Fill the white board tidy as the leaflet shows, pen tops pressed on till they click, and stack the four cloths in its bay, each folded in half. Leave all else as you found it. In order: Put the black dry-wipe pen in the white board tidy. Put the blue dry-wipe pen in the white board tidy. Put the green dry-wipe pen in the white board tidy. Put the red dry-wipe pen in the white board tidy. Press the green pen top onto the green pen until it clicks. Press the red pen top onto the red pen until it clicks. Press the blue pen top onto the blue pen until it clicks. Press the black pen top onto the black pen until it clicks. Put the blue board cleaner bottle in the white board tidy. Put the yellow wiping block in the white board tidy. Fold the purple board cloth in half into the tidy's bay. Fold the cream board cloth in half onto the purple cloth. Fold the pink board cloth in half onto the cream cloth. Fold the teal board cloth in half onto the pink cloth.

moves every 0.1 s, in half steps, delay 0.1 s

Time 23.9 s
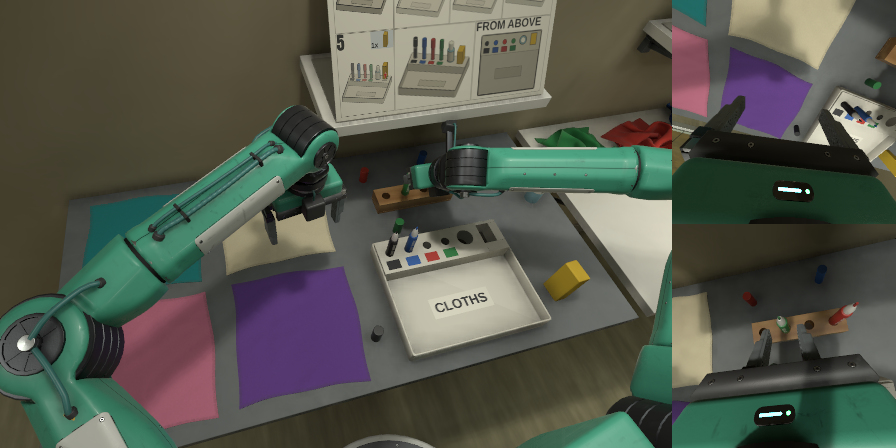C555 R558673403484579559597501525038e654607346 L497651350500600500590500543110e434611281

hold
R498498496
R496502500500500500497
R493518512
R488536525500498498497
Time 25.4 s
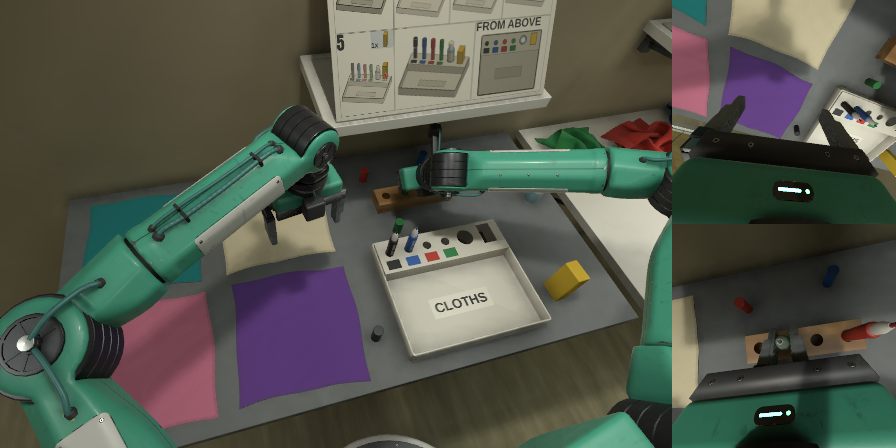C555 R555684411484579559597500526017e648611350 L497651350500600500590500543110e434611281

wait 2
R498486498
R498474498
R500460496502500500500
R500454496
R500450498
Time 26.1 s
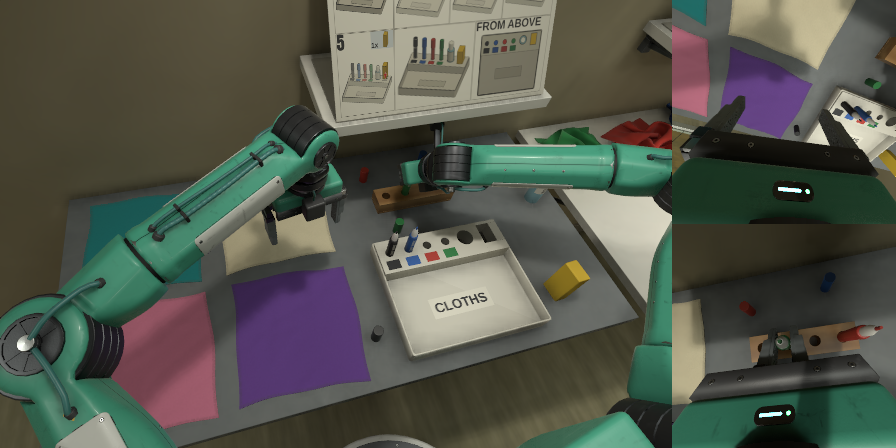C555 R555678411484579560597500526018e649609349 L497651350500600500590500543110e434611281

R500450494
R505452478
R511460459
R522472439e529486482
R533486426e542492477
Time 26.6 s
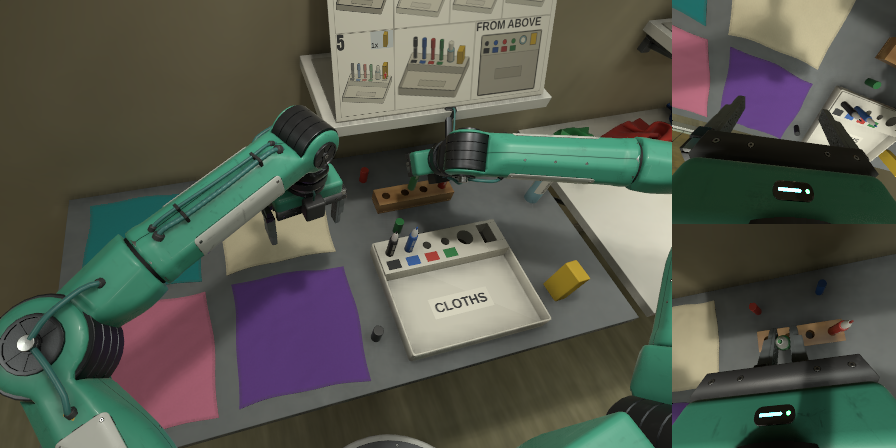C555 R557666404484579560596500526017e653605346 L497651350500600500590499543110e434611281

R543492426e550504473
R550498431e554512471
R550500433e550518471
R544502435e548516471
R532506436
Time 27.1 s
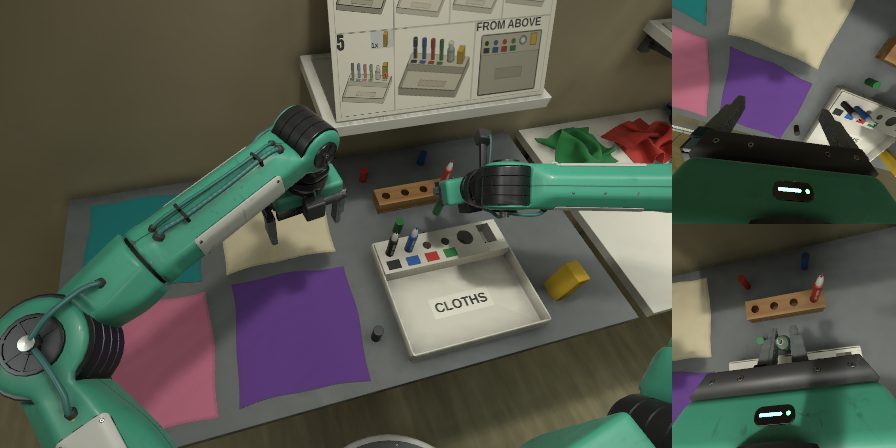C555 R570665385484578560596500526017e668606337 L497651350500600500590500543110e434611281

R520510441
R513520457
R506528474
R503524488
R500516496
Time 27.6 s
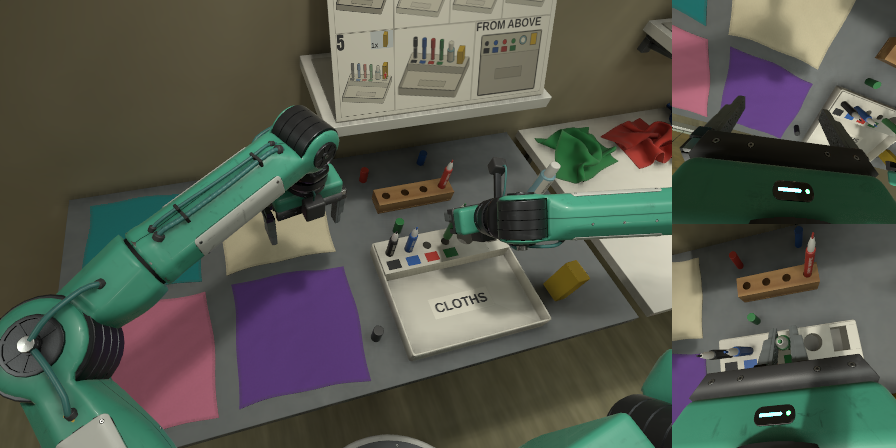C555 R574670374484579560597500526017e674610334 L497651350500600501590499543110e434611281

R500508498
hold
hold
hold
R498500498
R498502498
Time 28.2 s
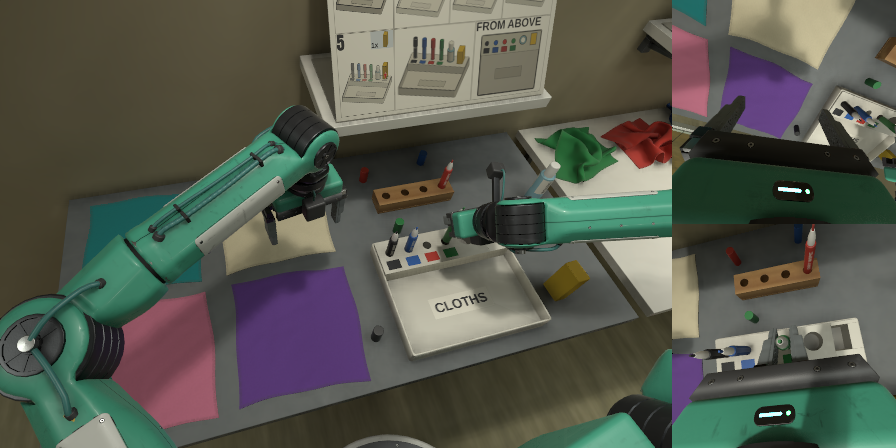C555 R574672374484579560597500526017e674612334 L497651350500600501590500543110e434611281

R498508498
R498514498
R498520498
R498524498
R500526498e492502507
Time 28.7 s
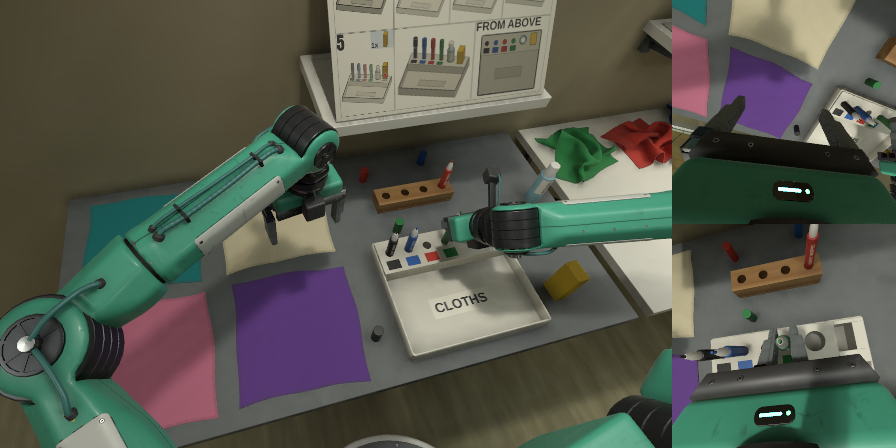C555 R574677374484579560597500526017e673613335 L497651350500600501590500543110e434611281

R500528498
R498522498
R498514498
R500506498
hold
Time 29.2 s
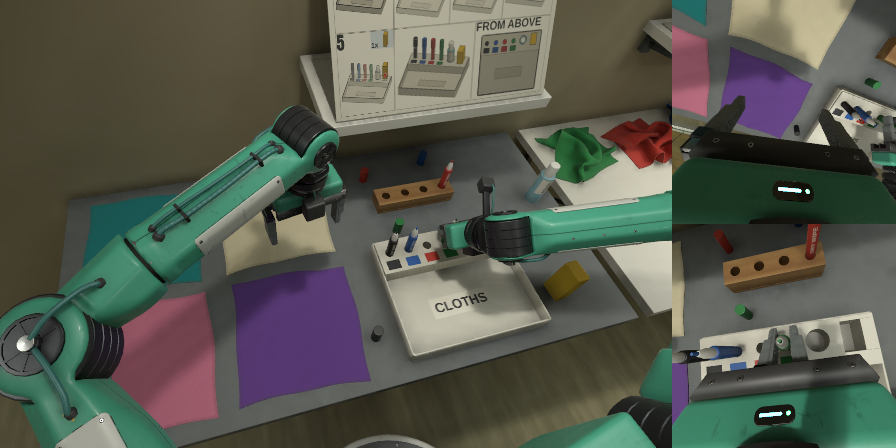C555 R574683374484579560597500526017e672614336 L497651350500600500590500543110e434611281

hold
hold
R498498496500500500515
hold
hold
hold
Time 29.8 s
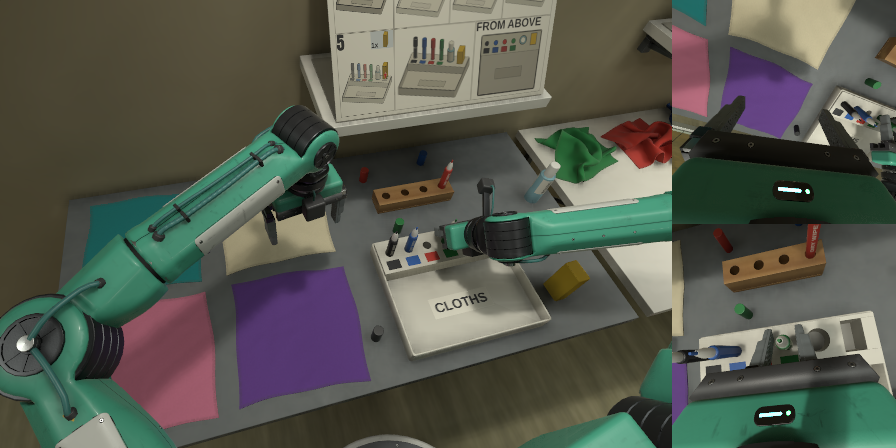C555 R574683374484579559597500526032e672614336 L497651350500600501590500543110e434611281

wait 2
R500482498
R500462498
R500446498
R500436500
R500434502
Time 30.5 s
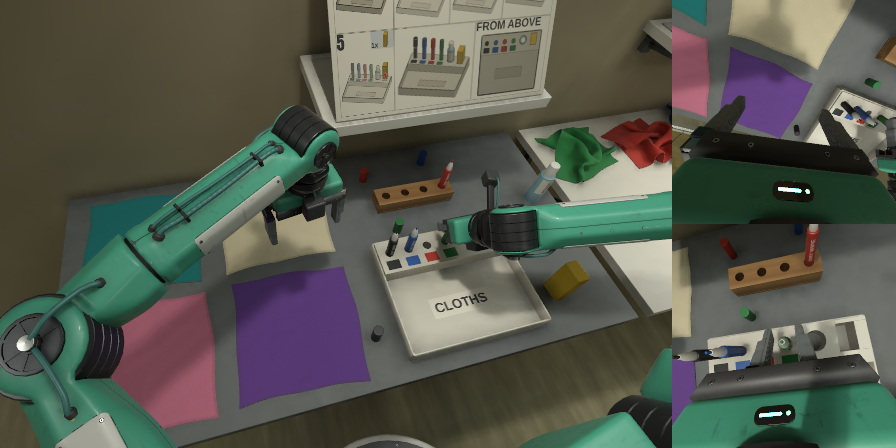C555 R574674374484579559596500526032e674612334 L497651350500600500590500543110e434611281

R504436508500502500503e501476490
R514452531
R525472556
R532490568
R532500574502500500503
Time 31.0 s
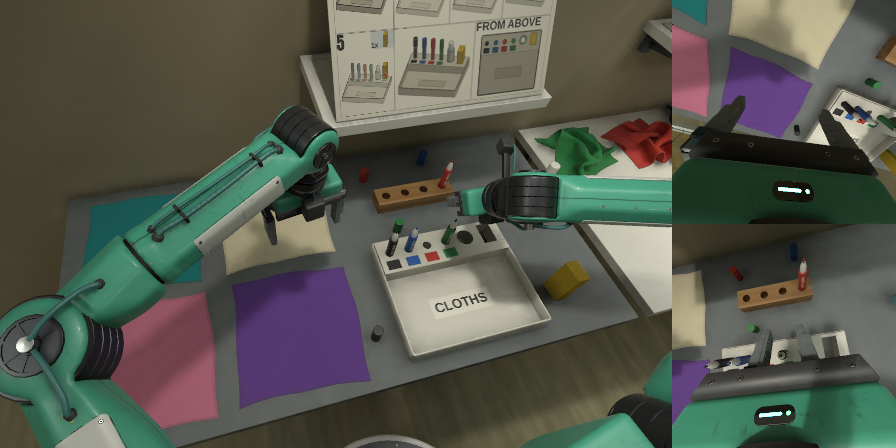C555 R577663381484579559597500525035e677610331 L497651350500600501590499543110e434611281

R528508574
R518516573
R504530568e477498521
R492542564e468498528
R489546553e464500530
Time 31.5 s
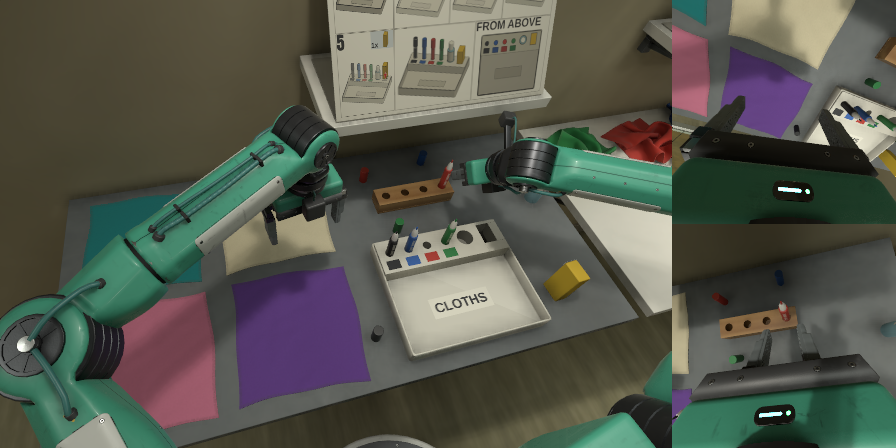C555 R583668404484579560597500526038e675612333 L497651350500600501590500543110e434611281

R487548543500500500495
R488546535
R490542529502500500497
R493532522
R493520516
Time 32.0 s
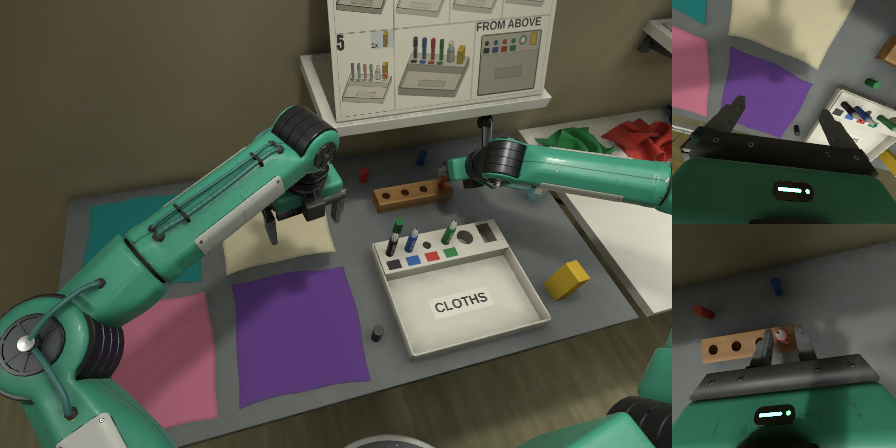C555 R581680415484579559597500525032e669614339 L497651350500600501590500543110e434611281

R496508506
hold
hold
hold
R500498498500500500468
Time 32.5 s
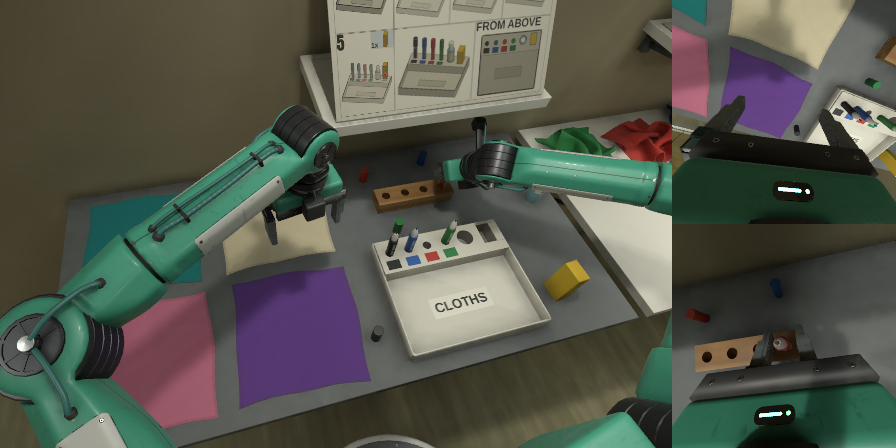C555 R580683418484579560597500525032e667615340 L497651350500600501590500543110e434611281

hold
hold
hold
hold
hold
R500486498
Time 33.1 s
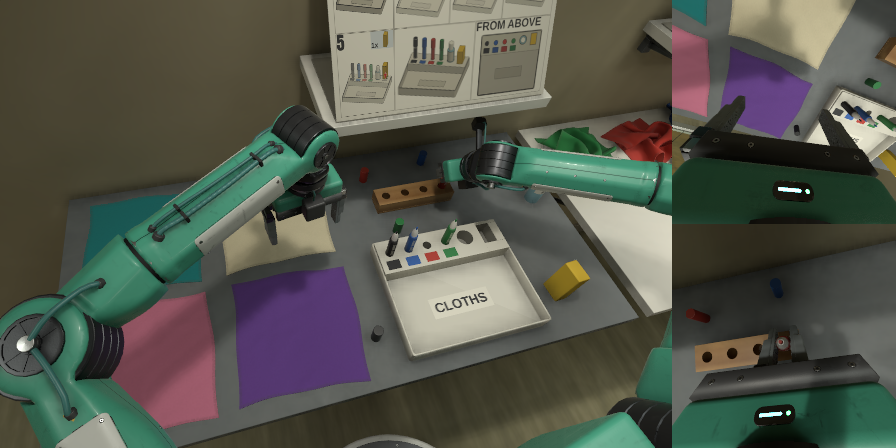C555 R580684418484579560597500526017e667615340 L497651350500600500590500543110e434611281

R498472498
R498458498
R498450498
R498450496
R498450492e498480496
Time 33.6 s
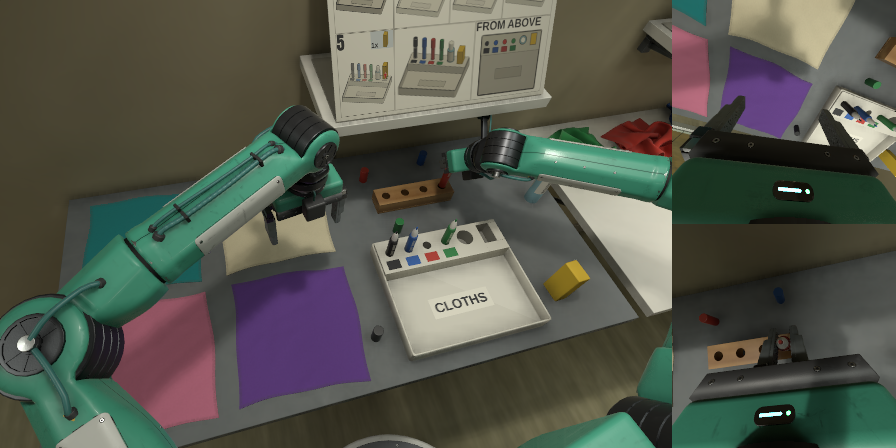C555 R580674418484579560597500525017e668613339 L497651350500600500590500543110e434611281

R500454472
R497458450500498498500
R484472433
R467486424
R451496425
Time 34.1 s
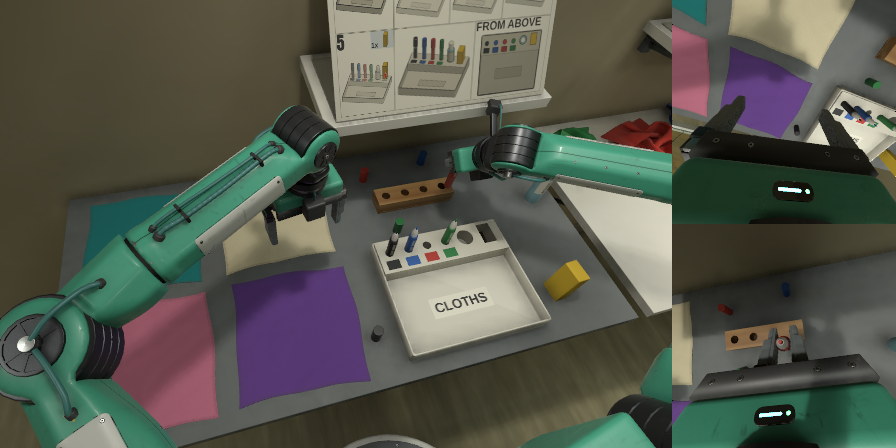C555 R577665406484579560597499526017e671609336 L497651350500600501590500543110e434611281

R442498428498500500500e465478520
R442500428e457474521
R446500429
R462500430
R480502431
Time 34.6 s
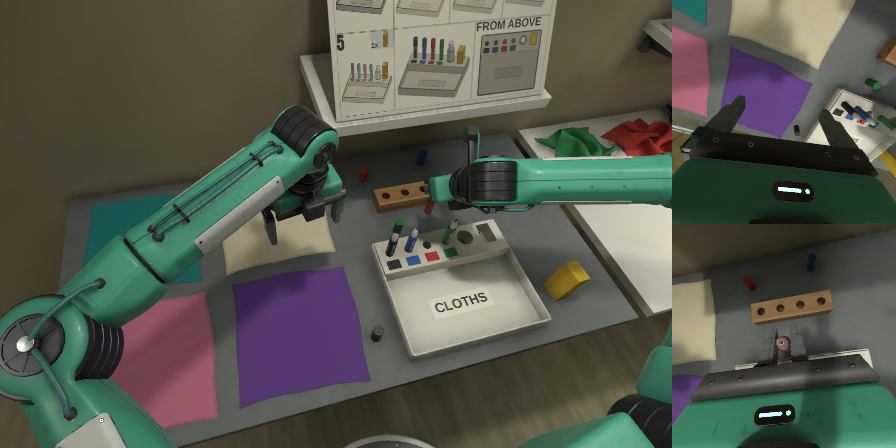C555 R563665387484579559597499526017e663604340 L497651350500600500590500543110e434611281

R498504434
R510508438
R511518455
R506528474e498506504
R503526490
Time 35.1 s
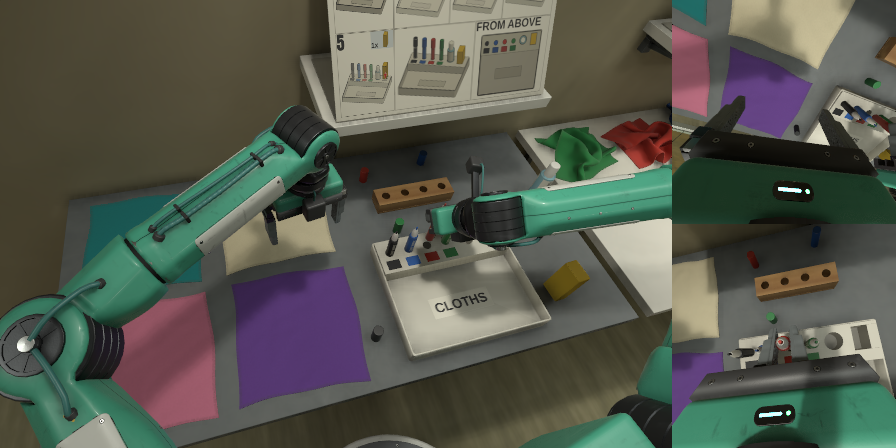C555 R563670371484579559597500526017e662605340 L497651350500600501590500543110e434611281

R498516496
R500508496
R500502498
hold
hold
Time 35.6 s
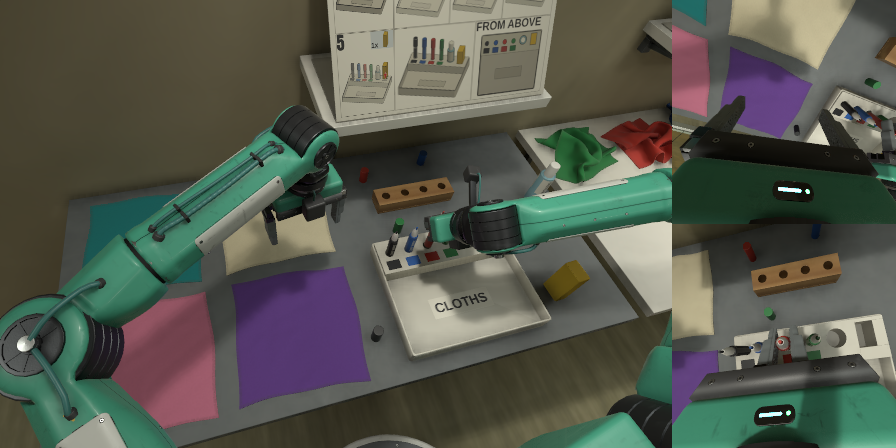C555 R563672371484579559597500526017e662606341 L497651350500600501590500543110e434611281

R498500498
R498502500
R500506500
R500512498
R500520498
R500524498
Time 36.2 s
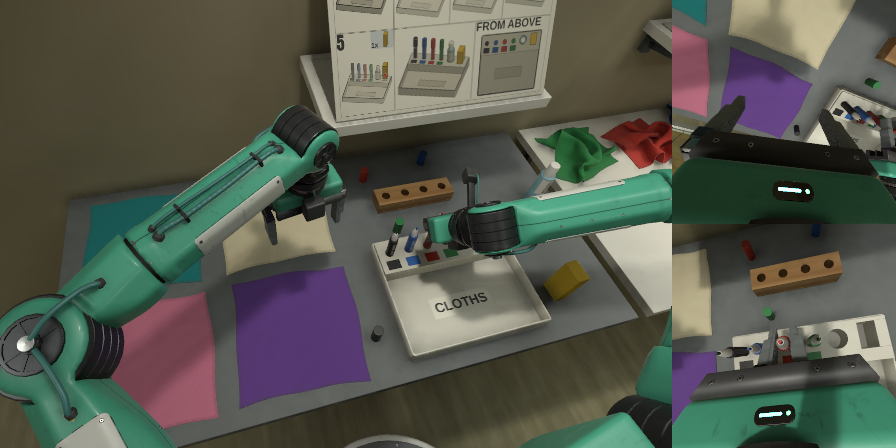C555 R563674372484579559597500526017e662607342 L497651350500600501590500543110e434611281

R500526498
R498528496
R498522496
R500514498
R500506498
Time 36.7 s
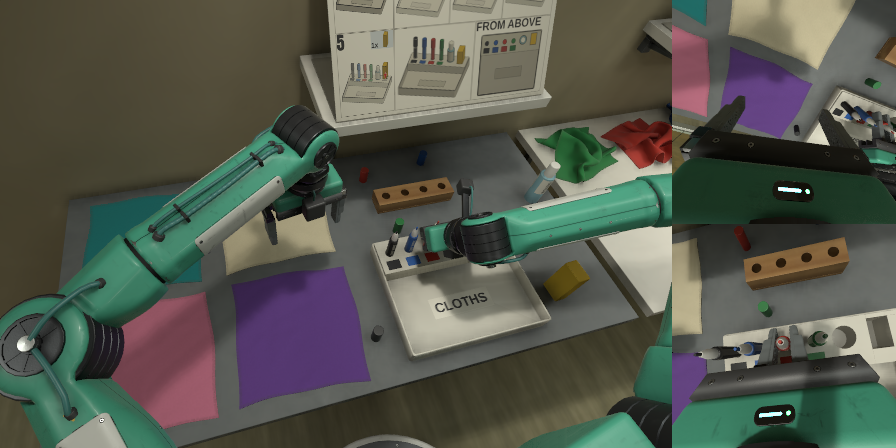C555 R563682372484579559596500526017e660610343 L497651350500600500590500543110e434611281

hold
hold
R498498496500500500514
hold
hold
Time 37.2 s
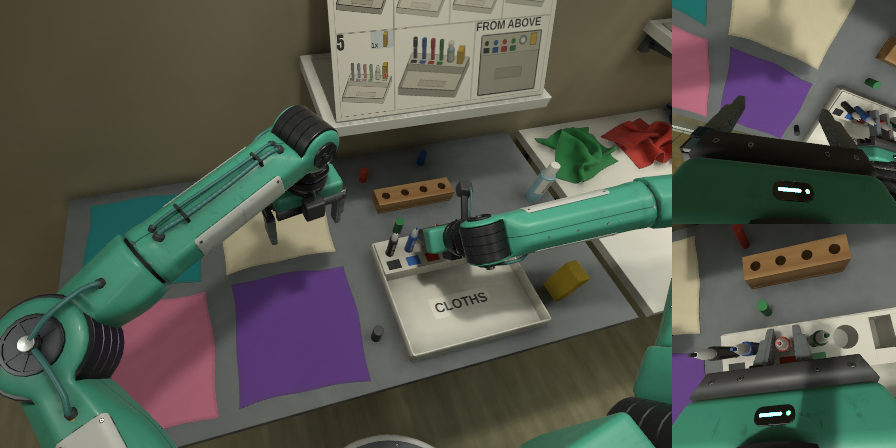C555 R563683372484579559597500526031e660611343 L497651350500600501590500543110e434611281

R500498498
hold
hold
hold
hold
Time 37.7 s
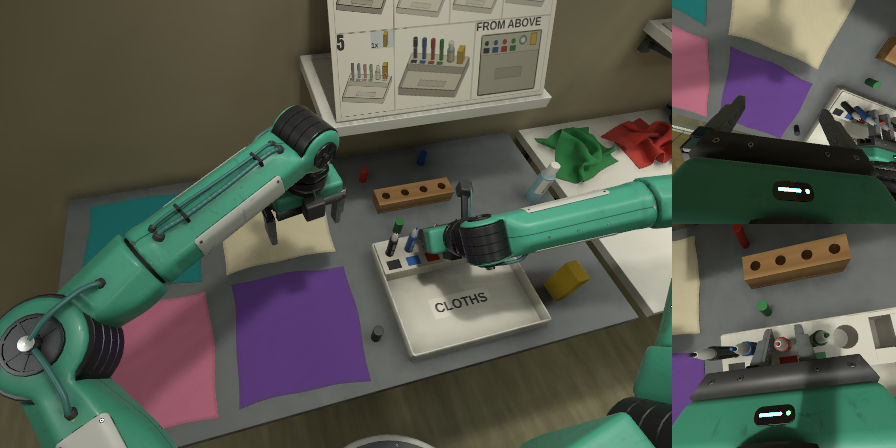C555 R563683372484579559596500526031e660611343 L497651350500600501590500543110e434611281

R498482498e498484498
R498464498e500478494
R498448496498500500500
R500438498
R498434500498502498500
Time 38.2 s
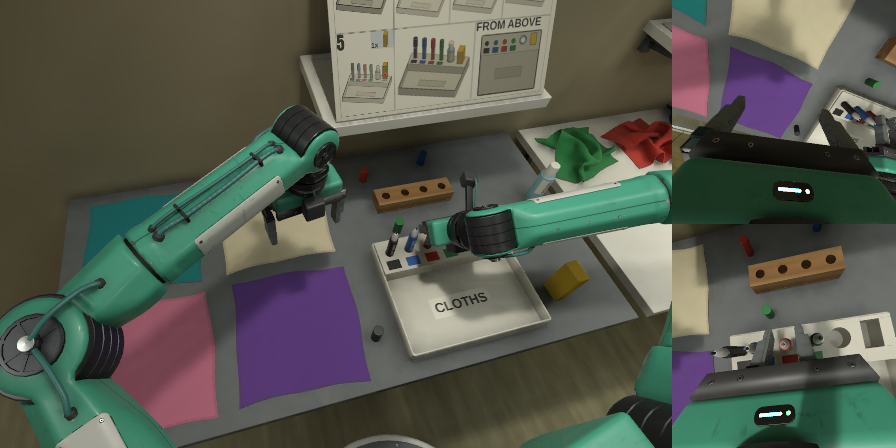C555 R563675372484580558596500526031e661607342 L497651350500600500590500543110e434611281

R496436502496502498503
R488456505486500495500
R483478511476500493504
R477494515472500492500
R473502516472500492503e455484519
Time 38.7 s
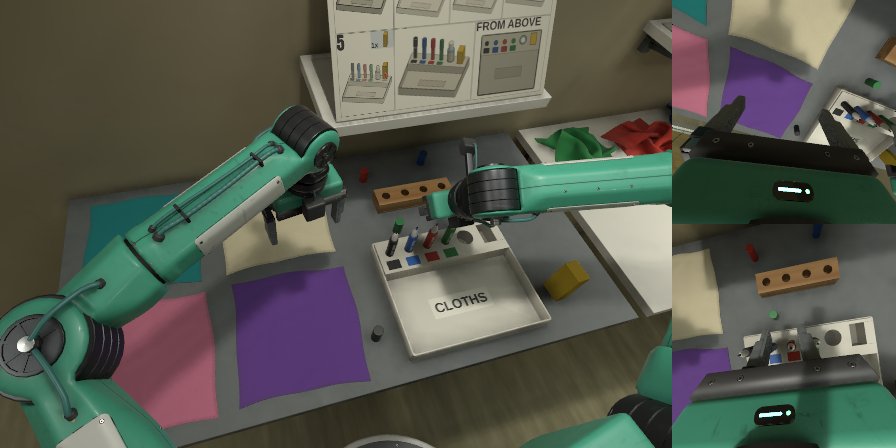C555 R560663374488587547597500526038e660601341 L497651350500600501590500543110e434611281

R473508516470500492500e451488521
R473510514470500492503
R477514511472500492500
R481522509474500492500
R485536509478500495500
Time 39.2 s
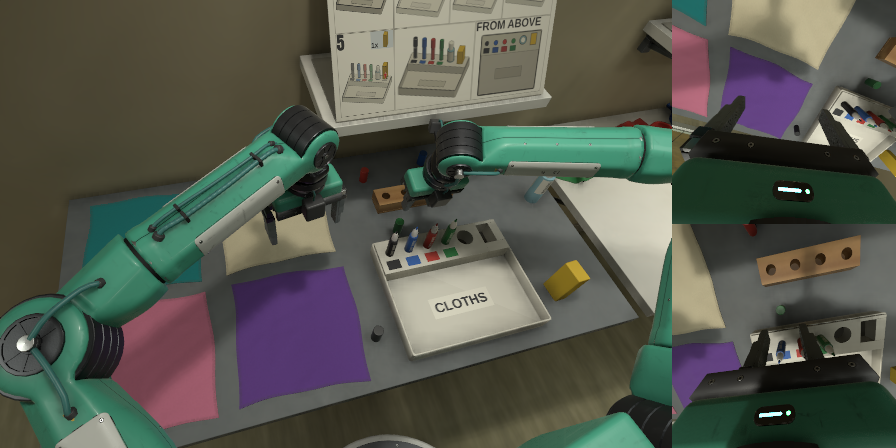C555 R554667378495598521597500526044e648599346 L497651350500600501590500543110e434611281

R490550507484500497500
R496558504488500497500
R498558500490500497500e477522515
R498544500492500498500
R498528500496500498500
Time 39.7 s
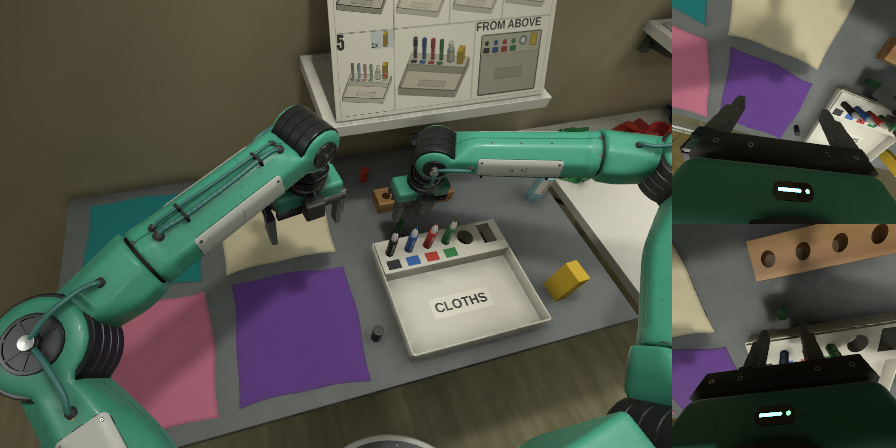C555 R552683380498600506597500526044e640606351 L497651350500600501590500543110e434611281

R500514498
R500502498500500500500
hold
hold
R498506500
R498514506
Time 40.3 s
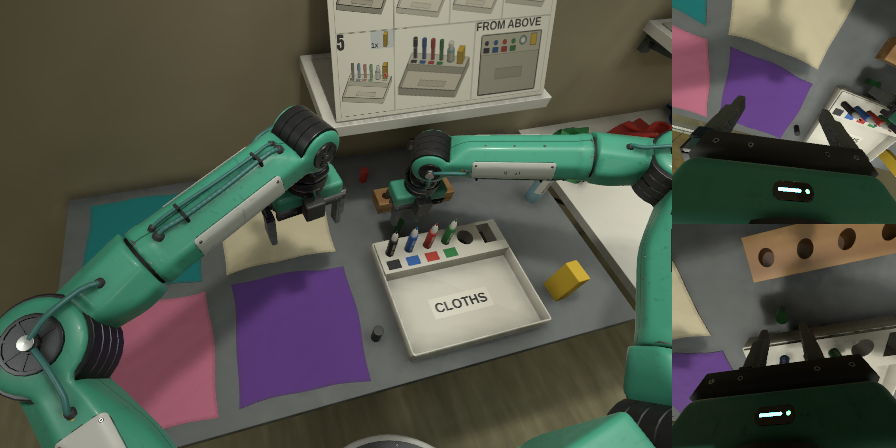C555 R552685381499600505597500526044e639607352 L497651350500600501590500543110e434611281

R495522510
R495526510500500500496
R496530506
R498530504
R500524504
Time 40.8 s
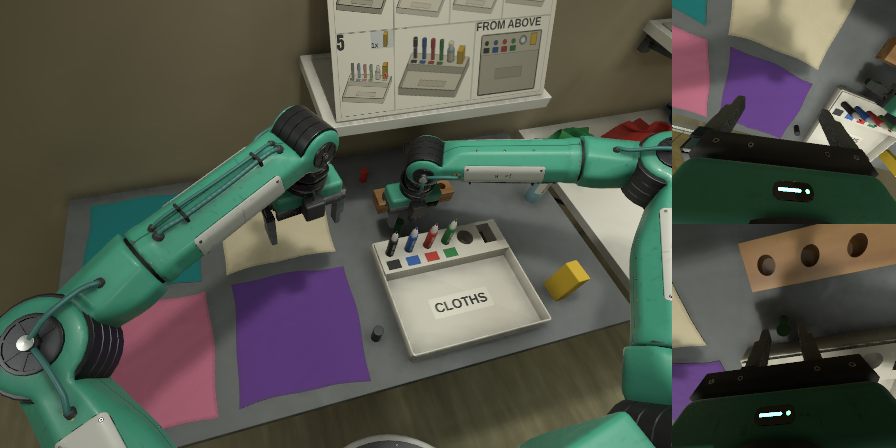C555 R551691383499600505597500526040e637610353 L497651350500600500590500543110e434611281

R500514502
R498506498
R498500498500500500497
R500498498500500500497
hold
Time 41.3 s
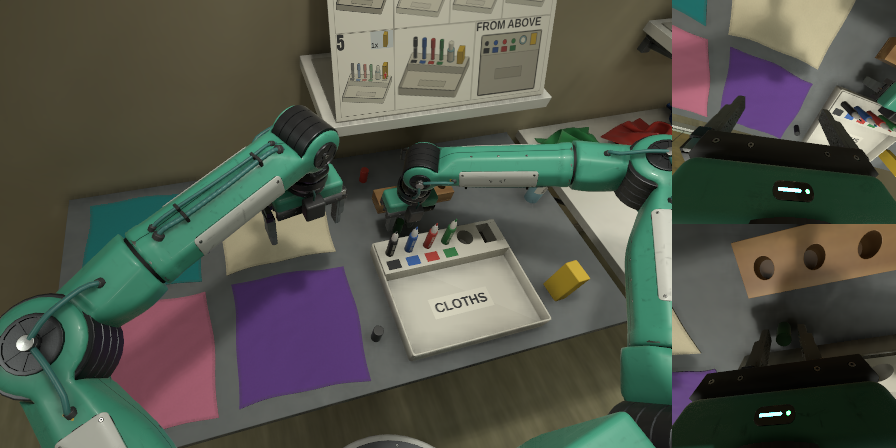C555 R551696384499600505597500526039e636612354 L497651350500600501590500543110e434611281

hold
hold
R498498498500500500463
hold
hold
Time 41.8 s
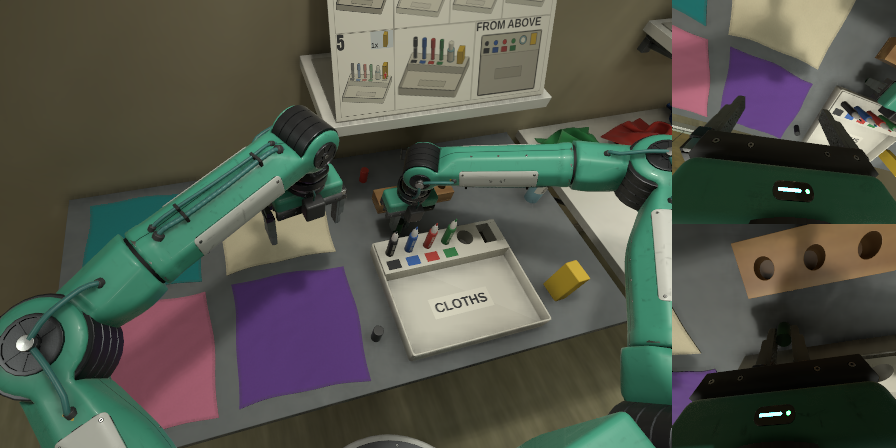C555 R551696384499600505597500526020e636612354 L497651350500600501590499543110e434611281

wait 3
R502486492
R503472488
R505458486
R507450484e511474491
R509436487
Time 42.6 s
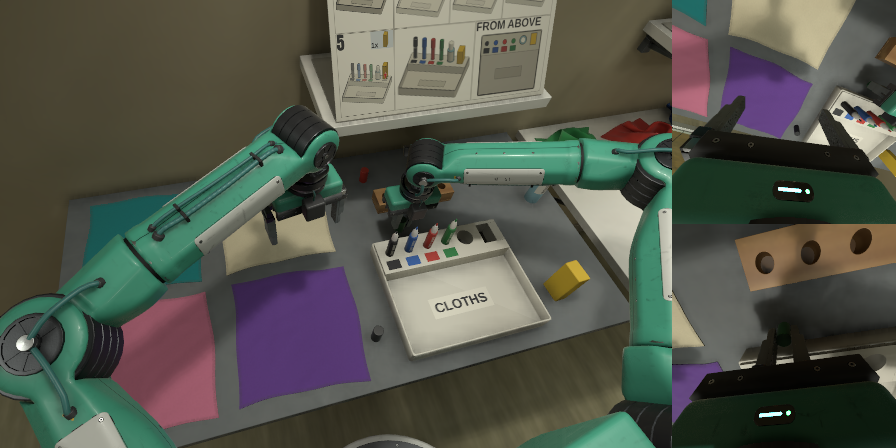C555 R552689382499600505597500526020e639608352 L497651350500600500590500543110e434611281

R511424489
R513418491
R515416489
R521418487e519470483
R529426484e527472480
